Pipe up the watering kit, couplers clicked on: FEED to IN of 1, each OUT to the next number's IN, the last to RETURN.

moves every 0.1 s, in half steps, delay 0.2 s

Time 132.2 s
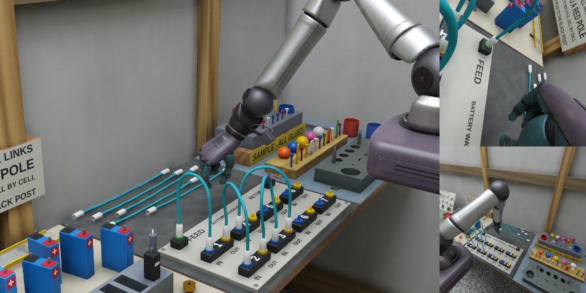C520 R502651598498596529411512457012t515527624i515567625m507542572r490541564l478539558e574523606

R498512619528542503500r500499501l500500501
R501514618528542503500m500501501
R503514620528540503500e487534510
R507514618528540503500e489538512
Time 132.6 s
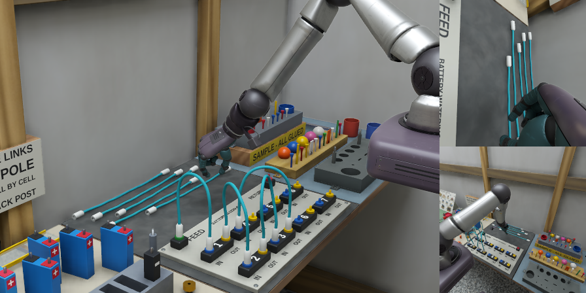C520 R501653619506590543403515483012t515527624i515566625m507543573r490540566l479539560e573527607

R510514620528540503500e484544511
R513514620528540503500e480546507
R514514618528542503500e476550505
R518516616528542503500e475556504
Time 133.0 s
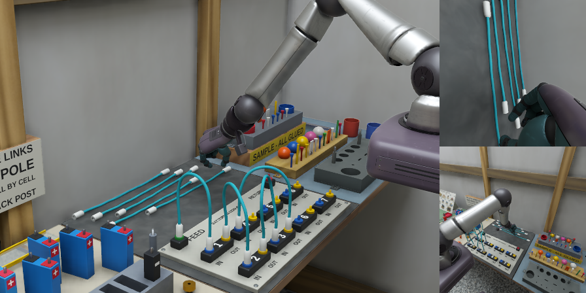C520 R502655640517582554401514509012t515527624i515566625m507543574r490540566l479539560e571533609

R519520614528542503500e475564504
R524528608528540503500
R524538595528540503500
R520548567525536504500
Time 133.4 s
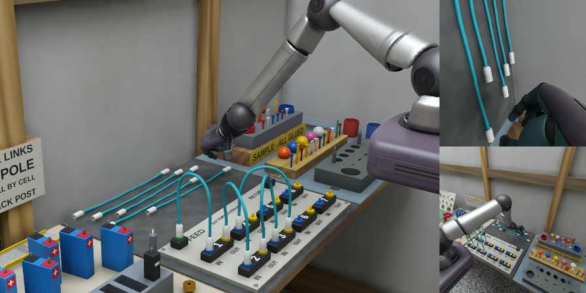C520 R505658661530574561407509535012t515527624i515566625m507543574r490540566l479539560e567542610

R511548538520530503500
R506536515514520501500
R502518504
hold
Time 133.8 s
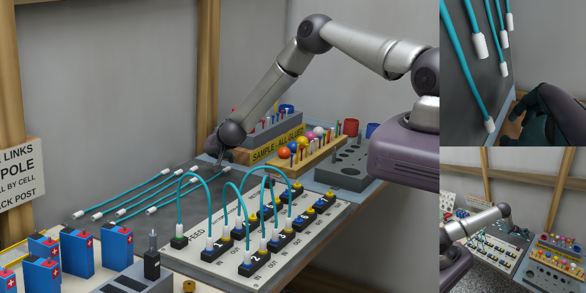C520 R509665673542566563416501555012t515527624i515566625m507543574r490540566l479539560e562556609

hold
hold
R502518501502500501500
R500536503502502501500
R502544501
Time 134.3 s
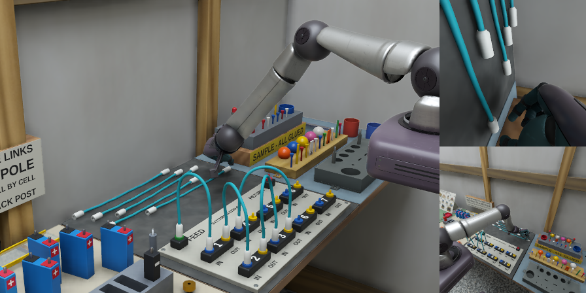C520 R509667673544564563418500557012t515527624i515566625m507543574r490540566l479539560e560560608

R502534501
R503520500
hold
hold
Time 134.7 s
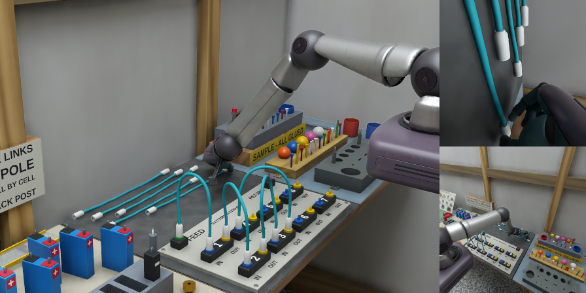C520 R509673674544564563418500557012t515527624i515566625m507543574r490540566l479539560e559566607

hold
Rt500504500i500495500
hold
R503502500i501494500
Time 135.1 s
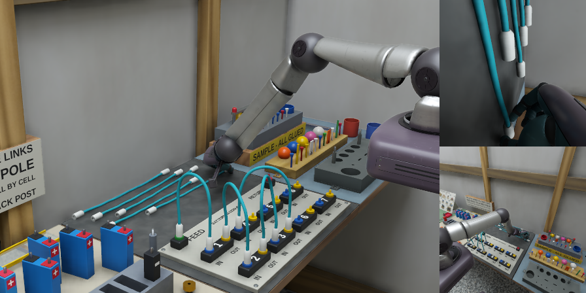C520 R509674674544564563418499557012t514527624i515566625m507543574r490540566l479539560e559567607

Rt501503501i501493500
Rt500503500i501492499
Rt500504500i501491499
Rt500501500i501493499
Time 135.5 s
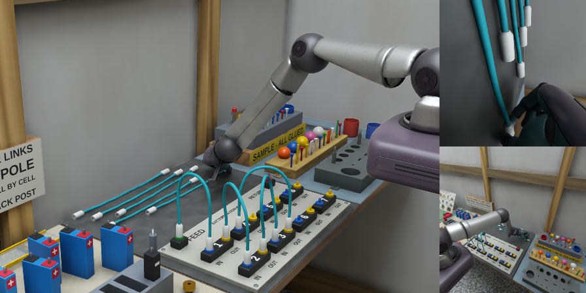C520 R508674674544564564418499557005t515532625i515561627m507543574r490540566l479539560e559567607

Rt501506498i502491497r500500499l500500499
Rt501512497i502486495m500500497r500500497l501500497
Rt502515495i503483493
R505496496499500504500m500500497r500500497l501501497
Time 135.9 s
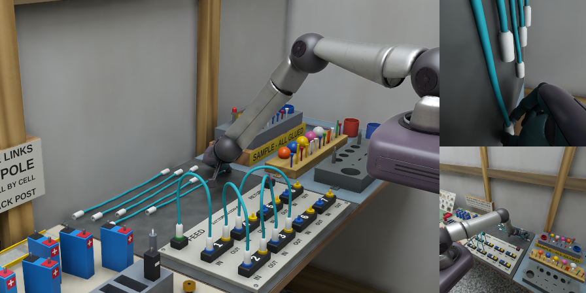C520 R508674674544564564418499557004t515533624i515559626m507543574r490540565l478539559e559567607

R507484498500500510500i503483494m500500497r500500497l501500497
R507460500500500520500m500500497r500500497l500500498
R509428504501500528500t501512496i502486495m500500497r500500497l500500498e532434524
R511402508502498534500t501508498i502490497m500500497r500500497l500500498e548412529
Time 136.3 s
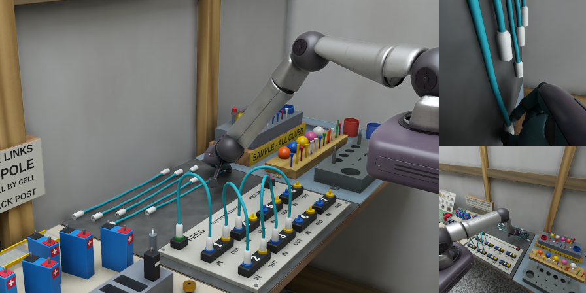C520 R509673673541565563418496557003t515533624i516558626m507544570r490540561l479539555e559566607

R516382512502498534500t500507499i501492498m500500497r500501498l500501498e558402529
R517372518501496536500t501509498i502490497m500500497e568394523
R520368520499496534500t501511497i502489497m500500497r499501499l500501499e576396519
R523368522498494536500t501513496i502487496m500501498r499501499l500501499e584402515
